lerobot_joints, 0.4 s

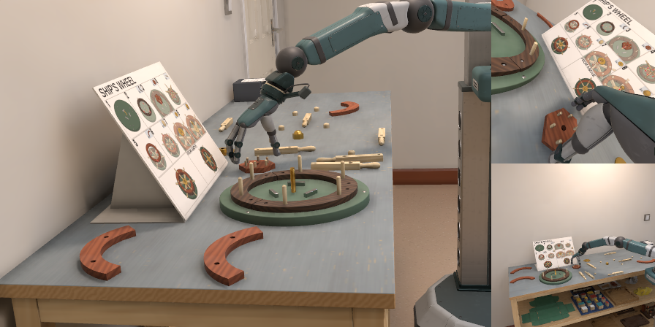R joints 58 72 38 33 0, 499 -661 36, 0 0 -100, 54 -84 0, 92, tips 15 -7 124, 24 100 126, 7 101 125. Torso joints 597. Base. Camera 2009 -350 417, -94 -21 -25, -20 98 -7
{"j1.pos": 57.5, "j2.pos": 71.8, "j3.pos": 38.3, "j4.pos": 33.2, "j5.pos": 0.0, "grip.pos": 96, "thumb_x.pos": 15.1, "thumb_y.pos": -6.5, "thumb_z.pos": 124.3, "index_x.pos": 23.8, "index_y.pos": 100.2, "index_z.pos": 125.5, "middle_x.pos": 6.6, "middle_y.pos": 100.5, "middle_z.pos": 125.1, "t1.pos": 597.3, "forward.pos": 0.0, "left.pos": 0.0, "turn_left.pos": 0.0}

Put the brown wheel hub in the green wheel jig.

{"j1.pos": 57.5, "j2.pos": 73.6, "j3.pos": 37.6, "j4.pos": 31.8, "j5.pos": 0.1, "grip.pos": 96, "thumb_x.pos": 15.3, "thumb_y.pos": -6.2, "thumb_z.pos": 123.9, "index_x.pos": 23.6, "index_y.pos": 99.4, "index_z.pos": 125.3, "middle_x.pos": 6.6, "middle_y.pos": 100.7, "middle_z.pos": 125.0, "t1.pos": 597.3, "forward.pos": 0.0, "left.pos": 0.0, "turn_left.pos": 0.0}
